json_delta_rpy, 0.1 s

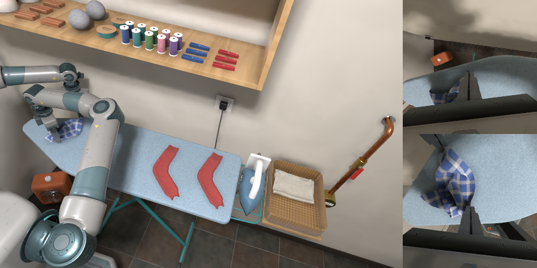R 521 204 920, 0 1 -100, -57 -82 -1, 2. L 699 192 921, 0 1 -100, 26 -97 -1, 2. Base. Camera -83 -561 1844, 69 10 -72, 26 -96 11

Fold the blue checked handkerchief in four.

{"right": {"position": {"x": 0.4, "y": -0.3, "z": 0.1}, "grip": 0.00}, "left": {"grip": 0.00}}
